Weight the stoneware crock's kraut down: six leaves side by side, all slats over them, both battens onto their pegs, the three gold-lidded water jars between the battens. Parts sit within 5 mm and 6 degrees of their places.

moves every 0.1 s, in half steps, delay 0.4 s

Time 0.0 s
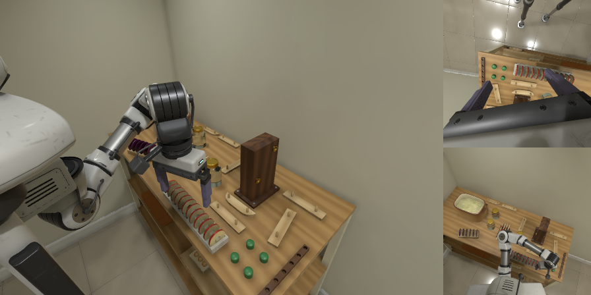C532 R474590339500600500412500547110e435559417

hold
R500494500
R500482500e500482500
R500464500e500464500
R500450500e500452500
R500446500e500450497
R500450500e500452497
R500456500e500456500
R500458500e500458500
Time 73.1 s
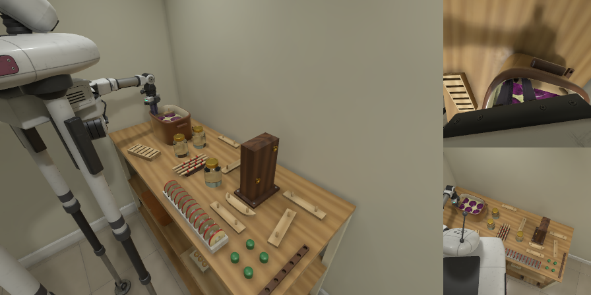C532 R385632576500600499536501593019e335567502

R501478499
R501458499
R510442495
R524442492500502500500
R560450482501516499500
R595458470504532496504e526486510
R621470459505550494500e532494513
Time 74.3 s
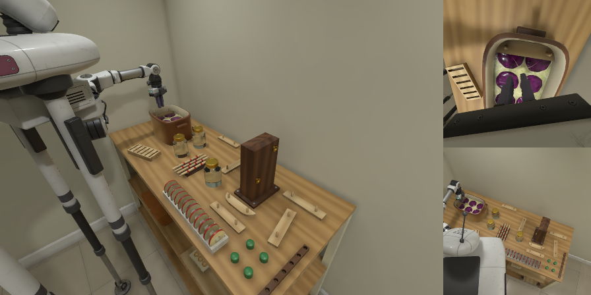C532 R402617570502600501553498585016e339561503

R622504462520584496500
R619506462520582496500
R622510462523582499500
R624514462524582500500
R629522460526580502500
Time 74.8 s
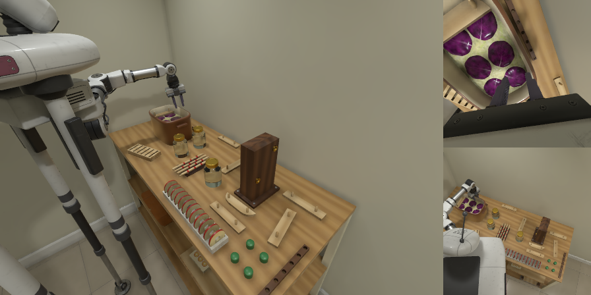C532 R435614559510599509594487530034e351562507

R629530460524576503500
R626542461523568502500
R622550462521558503500
R605564466514540502500
R586574471510524501500
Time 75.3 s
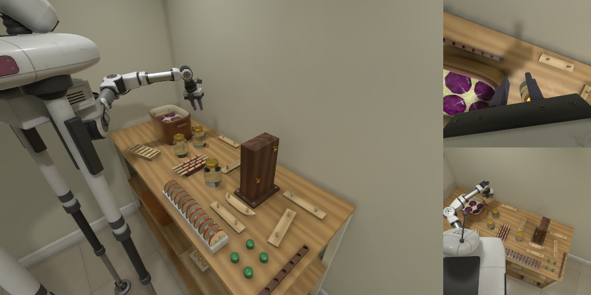C532 R465617549520597517590488459034e368564511

R554576482
R529566492
R510548498
R503532500
R499518501
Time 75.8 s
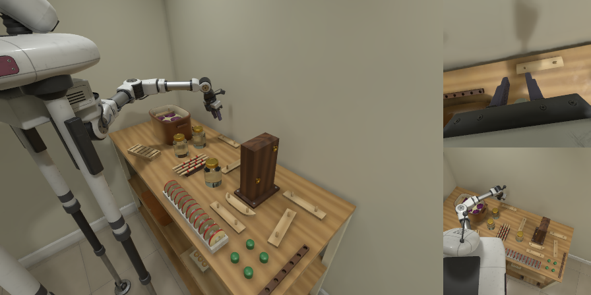C532 R495633539526594521563500423034e391573511

R499510501
hold
hold
hold
R501524499500502500500
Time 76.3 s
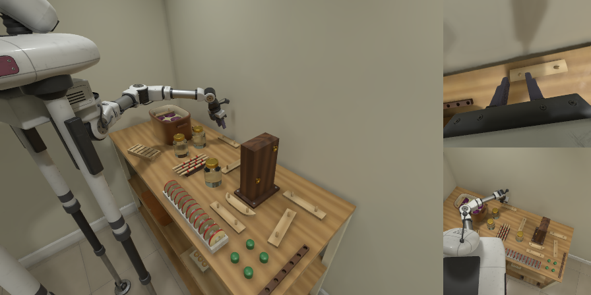C532 R497643539526594522563500423034e393577510

R504548496
R504570496500502500500
R503570497
R500554497
R500534500500502500466
R500516500
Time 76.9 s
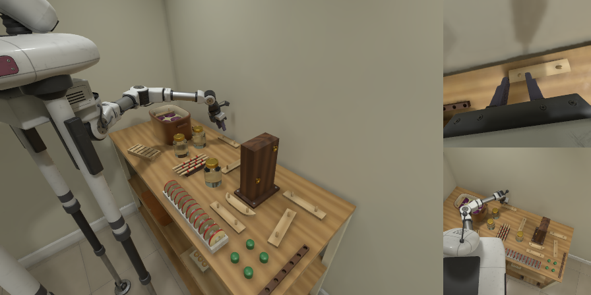C532 R497647538527594521563500422034e393580510

R500508500500500500500
hold
R500500500
hold
hold
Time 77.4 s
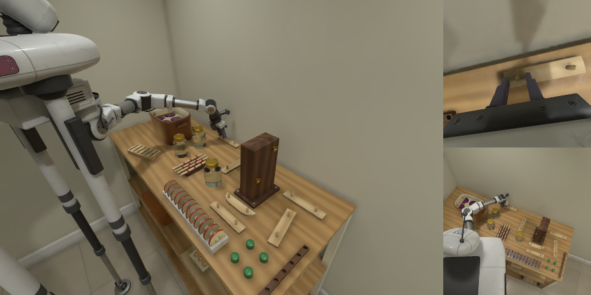C532 R498659538527594521562500421034e394586510

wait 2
R500480500
R500456500
R493424502499494501500
R482404505497488500500
R461388510496478502500
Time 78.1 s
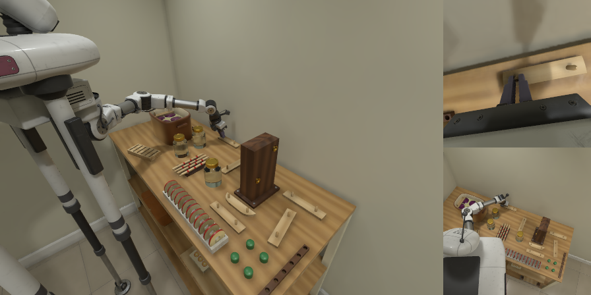C532 R498659538527594521562500422009e394586510

R441386517493466505500
R422392520490456505500
R408404524490448505500
R394418527493444505500
R385426530493438505500
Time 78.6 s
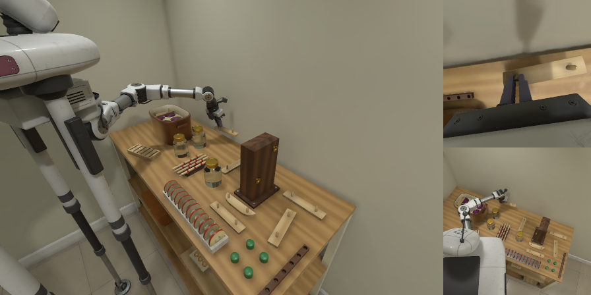C532 R493638539524594522570499429009e390576511

R380438534495434506500
R374444534497432506500e432464489
R371454534500432506500
R367460535502434504500
R369466537504436504500
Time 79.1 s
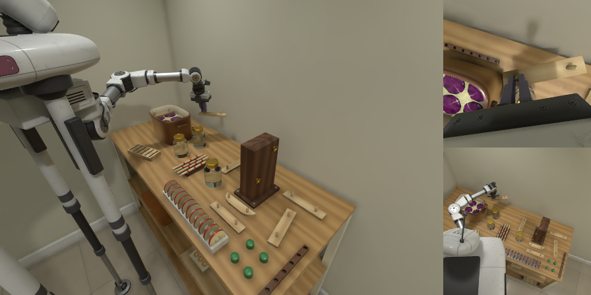C532 R465615547508597524597499474009e373559510

R367472535507438504500
R367480535507442504500
R366488537509448502500
R366498537509456502500
R370508535509464502500
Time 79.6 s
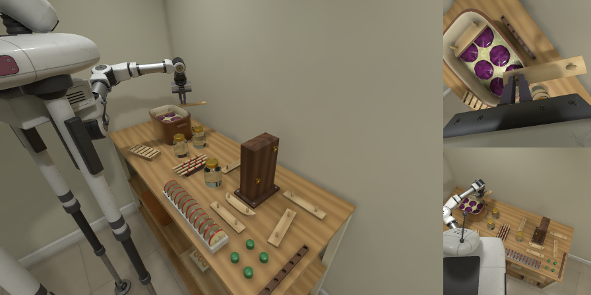C532 R433605556490596526595502530009e355551506

R382522531504478501500
R399536527501490501500
R431544519501496501500
R462546512
R487538505
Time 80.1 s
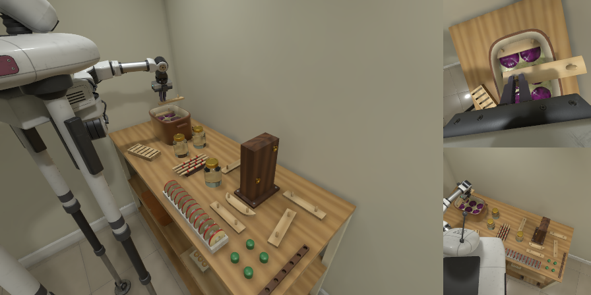C532 R400605565479594527579500561009e337549498

R496526502
R500516500
R500510500
hold
hold
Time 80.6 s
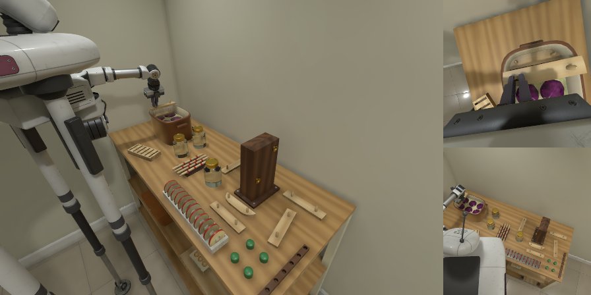C532 R391614568478594527578500563009e332553497

hold
R503516497499500499500
R506532497
R506548497500500497500
R501548499
R499546499
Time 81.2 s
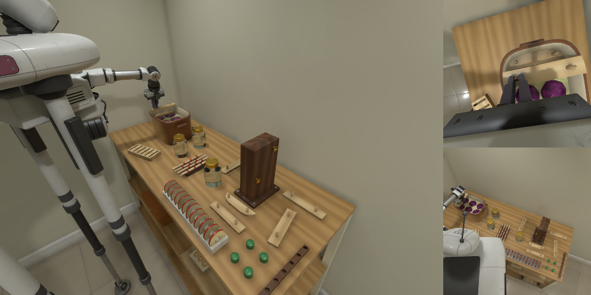C532 R391617568479594527578500562009e331554497

R500536500
R499528501
R497520503
R496514504
R496510504500500500510
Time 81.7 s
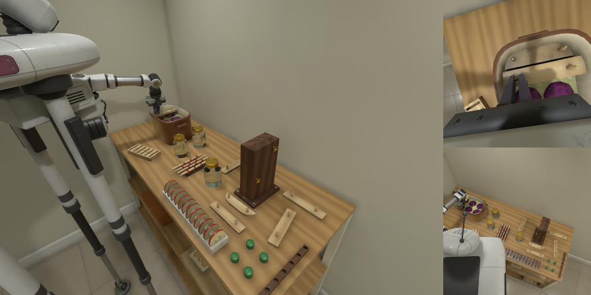C532 R391627568480594527578499563009e331559498

R499506501500500500508
R500504500
hold
hold
hold
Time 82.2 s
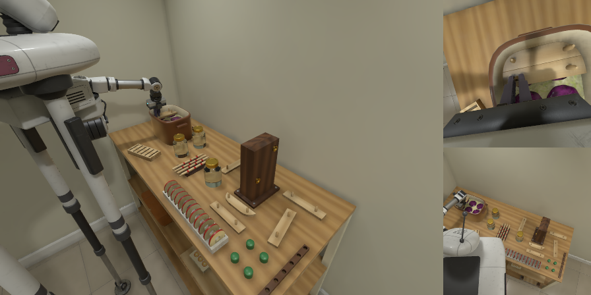C532 R390632568480594526578499562009e331562499

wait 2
R500478500
R501456499
R505438491
R514436475500502500500
R533442443496508502500
R554454411494512503500e500472492
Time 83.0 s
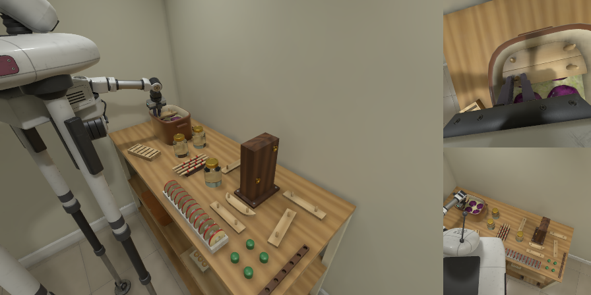C532 R391630568480594526578499562017e331560498

R567468388492518503500
R571480381490524502504
R571488378489528503500
R572494377489530503507
R575498376486534503500
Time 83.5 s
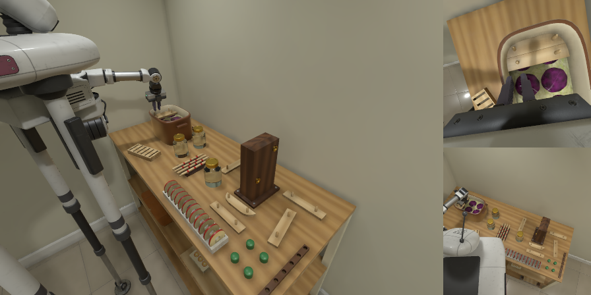C532 R398616555480595526582501558017e331552496

R574502375485536502507
R574502375485540502500
R574506375485542502504
R575506376485544502500
R575510376485544502503e576512532
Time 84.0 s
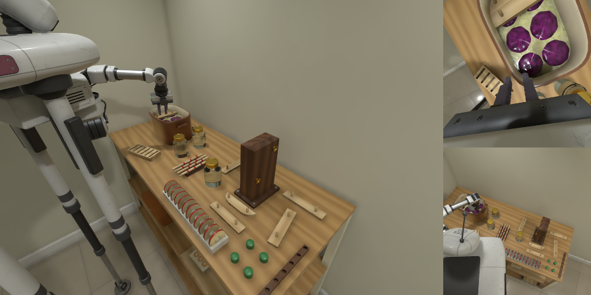C532 R416613525484596522593508535028e337548498

R574510375486544501500e585516532
R574512375486546498500
R574512375486546498500
R574514378487544499500
R572516377487544499500
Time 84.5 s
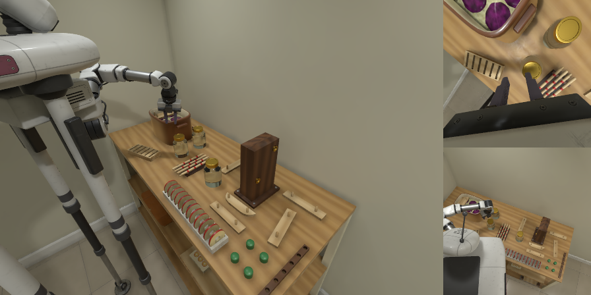C532 R431614497488598516599512502034e350549503

R574518378489542498500
R572520377490542496500
R573520379490540496500e632524483
R573522379490536496500e632526472
R571524381493532496500e631526460
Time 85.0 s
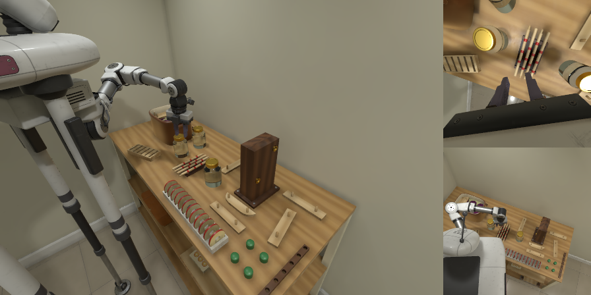C532 R449618466493599509592510463034e377551508

R570528379494530495500
R570530379494528495500
R571534381494522497500
R570538385497518497500
R565544394497510497500
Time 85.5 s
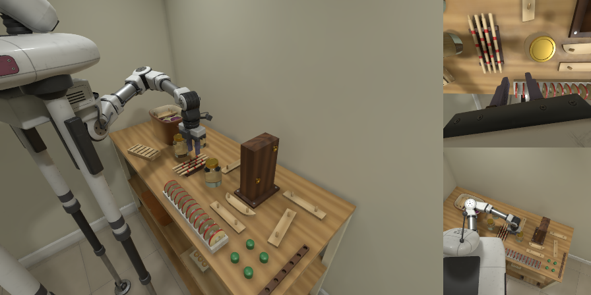C532 R467623435497600503575504434034e410556502

R557548406
R541550432
R526548456
R513540480
R505528494
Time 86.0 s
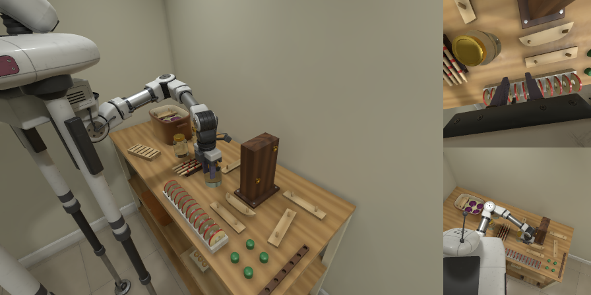C532 R485633403499600500562500421034e443564480

R501518501
R501510501
R501504501
hold
hold
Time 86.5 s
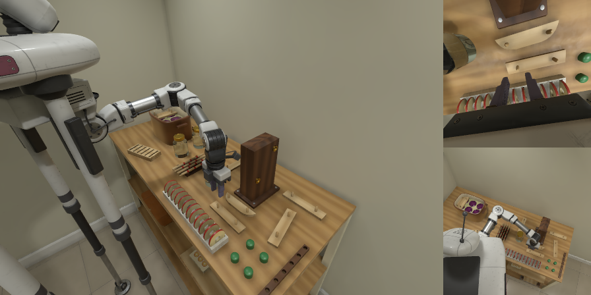C532 R490643395500600499562500421034e448569474

R499524499501500499500
R498548496
R497568494503500500500
R498568496
R499556499
R500536500500500500466
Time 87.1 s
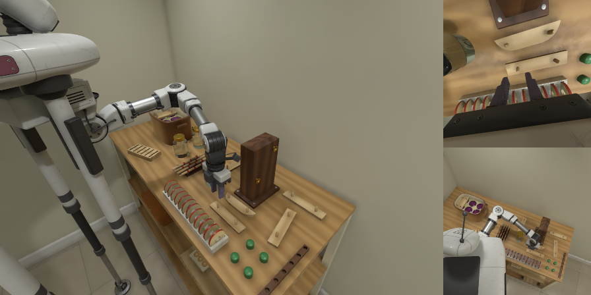C532 R490645395500600499562499422034e448570475

R501518501
R500508500
hold
hold
hold
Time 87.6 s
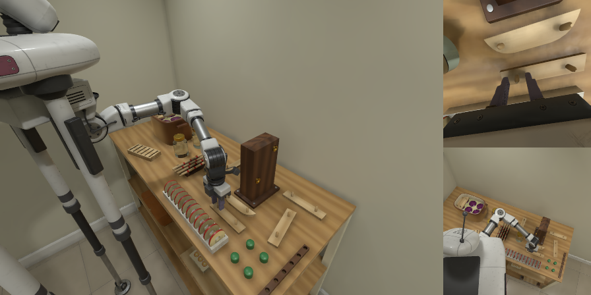C532 R489659394500600501562500422034e450577472

hold
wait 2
R500480500
R500458500
R500438500
R499430501e492472509
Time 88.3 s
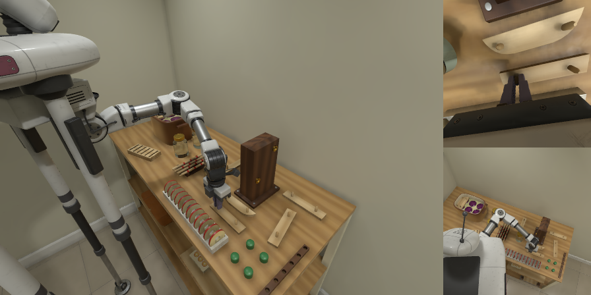C532 R489660394500600501562500421009e450577472

R492416514500496500500
R484402529500494500500
R468398555500486500500
R455406576499482501500
R446422594499476501500
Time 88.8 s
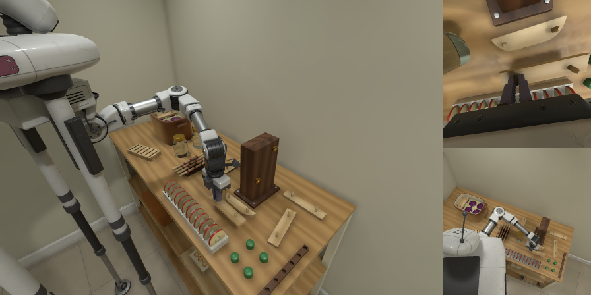C532 R489646395500600501562500422009e448570475

R441434603500472500500
R438446609501468501500
R435454612501466501500
R436460615499462501500e371486564
R434466616499460501500e361490557
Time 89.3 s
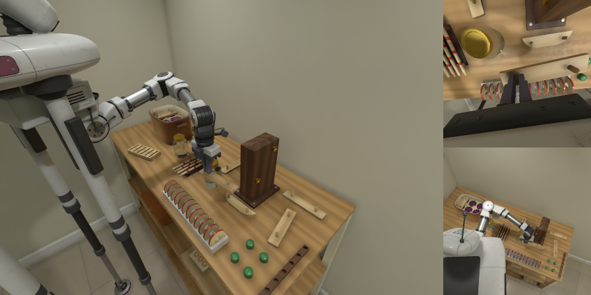C532 R480625412501600500573500431009e435560487

R433470618500458500500e360496543
R433474618501458501500
R433476618501458501500
R432480619501456501500
R432484619500456500500
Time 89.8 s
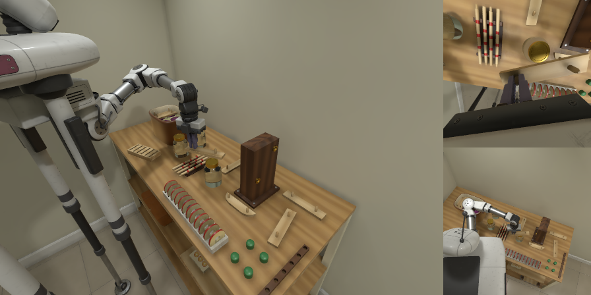C532 R462614443501600500592500461009e397553506

R433486618500456500500
R433488618500456500500e383510482
R433488618501456501500e396510478
R432492619500458500500e403512473
R432494619501460501500e417508472
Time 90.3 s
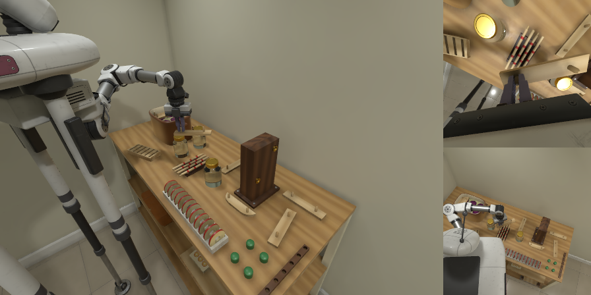C532 R447609469500600500600500494009e369553508

R432496619500462500500
R434496619501464501500
R434500619501466501500
R433502618501468501500
R433504618501472499500
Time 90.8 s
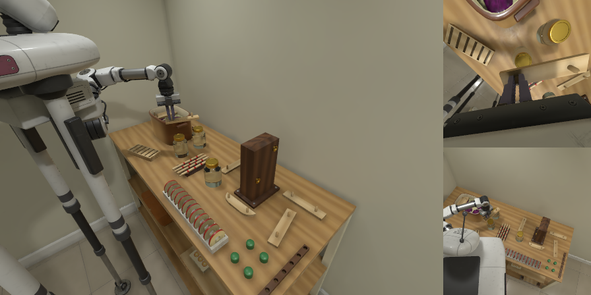C532 R431607499500600500595500530009e342555503

R433506618501474499500
R433508618500480500500e489520498
R434512619501486501500
R440518610501492501500
R446520597
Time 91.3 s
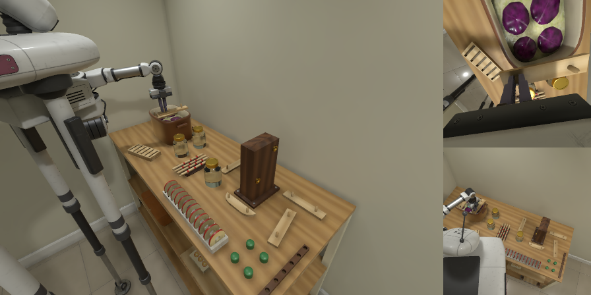C532 R414607529500600500583500555009e330557497

R459524574
R474526552
R488526527
R496522510
R501514501
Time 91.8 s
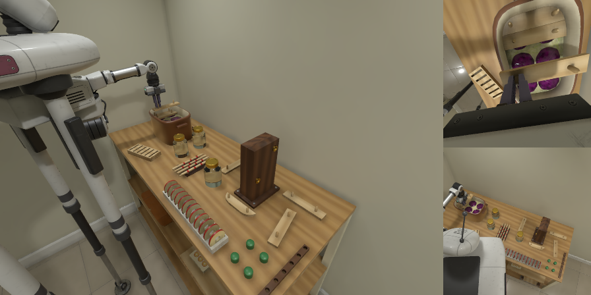C532 R398612558499600500578501563009e330562498

R503510500
hold
hold
hold
R501514499500502497500
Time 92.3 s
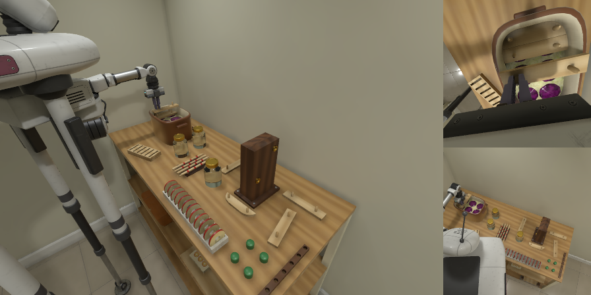C532 R396617561499600500578500563009e331564499

R501532496
R501548496
R501550499
R500544500
R500538500
R499528501
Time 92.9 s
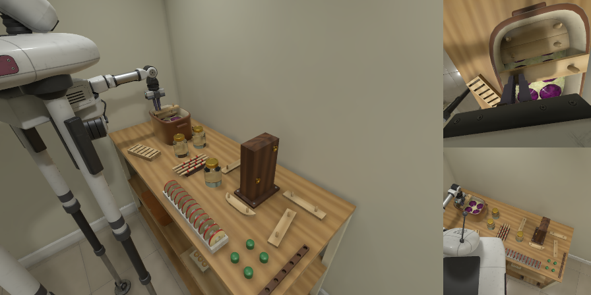C532 R397621561500600500579500562009e330568499

R499520501
R497514503
R497510503500500500510
R497506503500500500508
R499504501
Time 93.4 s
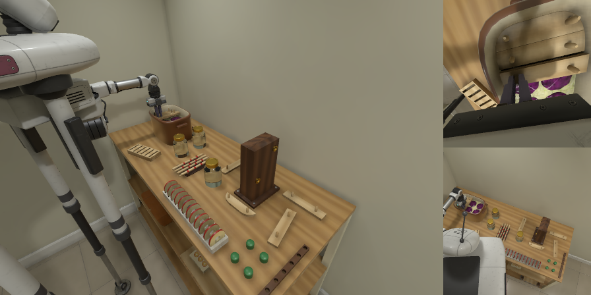C532 R397631561500600500579500562009e330572499

hold
hold
hold
hold
hold
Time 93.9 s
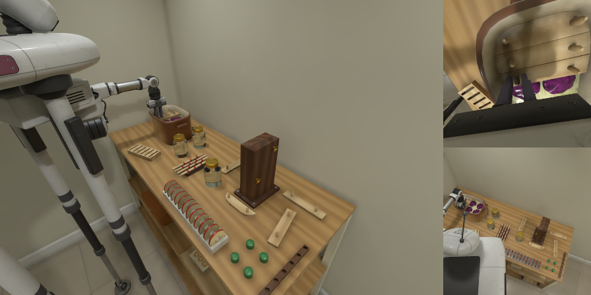C532 R396633561500600500579500562019e330573500

R500482500
R500462500
R500440500
R501430499
R501428501
R500438500
R500458500
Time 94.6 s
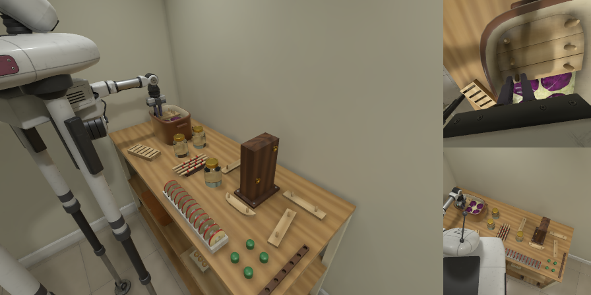C532 R396628561500600500579500562017e330571499

R500476500
R500490500
hold
hold
hold
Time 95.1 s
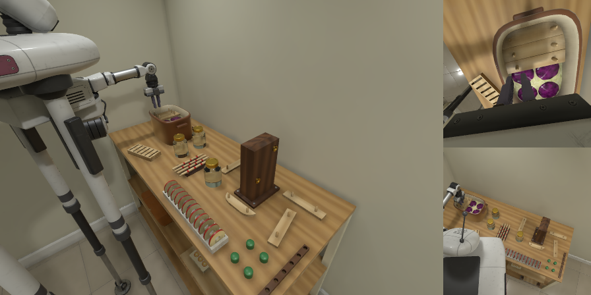C532 R396614561500600500579500562017e331563499

B500500496
B500502483
B500504465
B501506448
B502507438
B502507434
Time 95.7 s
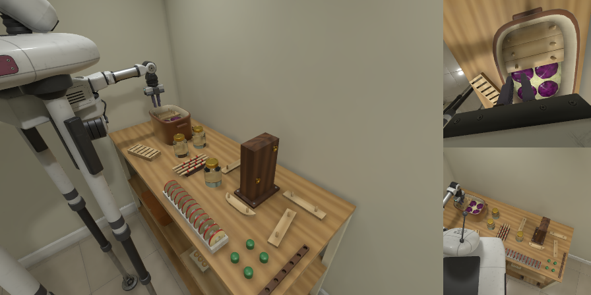C532 R397613561500600500579500561017e331562499

B502507436
B501506445
B501505460
B500502479
hold
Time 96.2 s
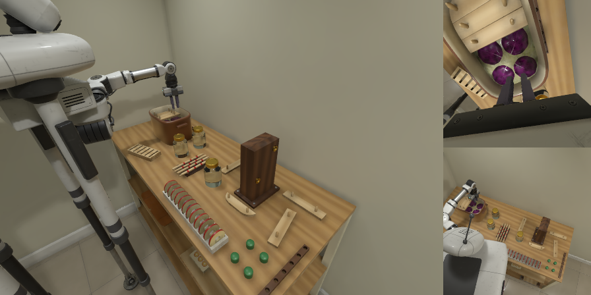C532 R435613549500600500590500543017e357562502

hold
hold
hold
hold
R503482494
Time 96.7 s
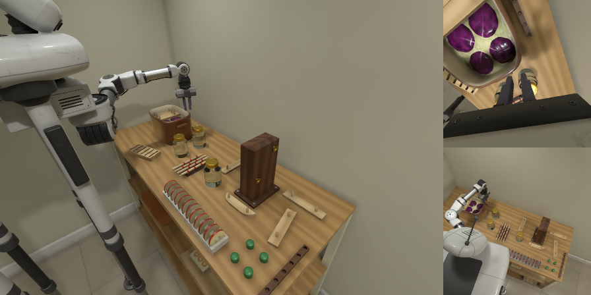C532 R447613542500600500593500536017e366562502

R508464486
R522456455500506500500
R538462423500512500500
R551472397500522500500
R556482383500530500503
R556490377500536500500
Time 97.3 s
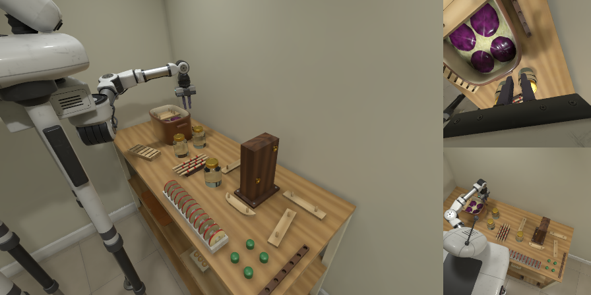C532 R448608541500600500593500536017e366559501

R553494375500542500505
R551498373499548501500e540500507
R548500371497552500503e547504508
R547502372497554500500e553506508
R544504372500558500503
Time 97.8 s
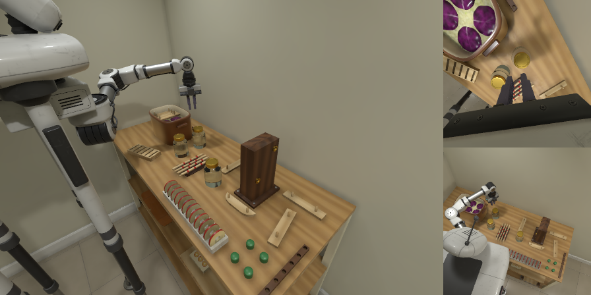C532 R459603516500600501598499517020e370556501

R543506371500562500500
R543508371500564500503
R543510371497564500500
R541510369497566500503
R541512369499568499500e606512486
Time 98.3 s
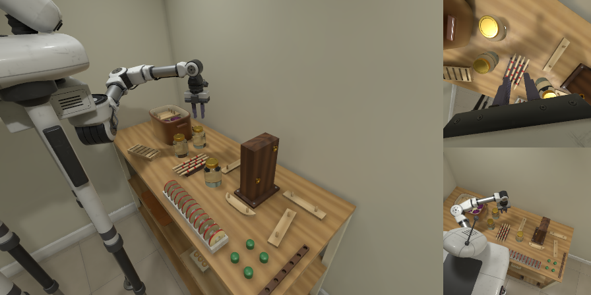C532 R470603484500600500596500473028e382556502

R541512372500568500500
R543516374500568500500
R544516372500568500500
R547518372499566499500
R550520375497564500500
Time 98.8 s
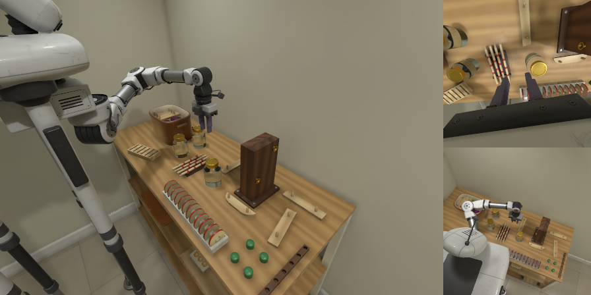C532 R481606448500600500561500421034e410557499

R551522376497562500500
R554524379500560500500e610520422
R560524381501558499500e605522412
R566528384500554500500
R572530389499550499500
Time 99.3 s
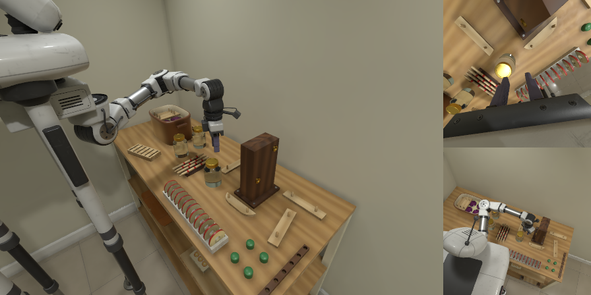C532 R492610417500600500508500400034e439559486

R576534393499546499500
R583538400499542499500
R591542407499536499500
R595548417499528499500
R599554425499520499500
